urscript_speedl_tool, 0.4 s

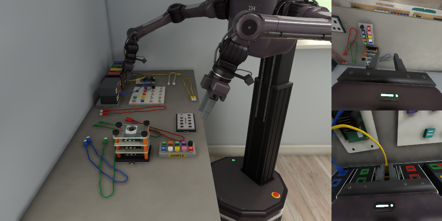R -258 592 1547, -21 98 1, -3 1 -100, 11. L 109 392 723, -38 93 0, -1 -1 -100, 40. Base. Camera 640, -1 47 88, 100 3 0

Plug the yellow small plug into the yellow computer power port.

speedl(in_tool([0.000, 0.001, 0.000, -0.01, 0.00, 0.00]), a=5) # right
rq_move(194) # right
speedl(in_tool([0.000, -0.001, -0.001, 0.00, 0.00, 0.00]), a=5) # left
rq_move(162) # left
set_base([-0.001, 0.001, 0.000])
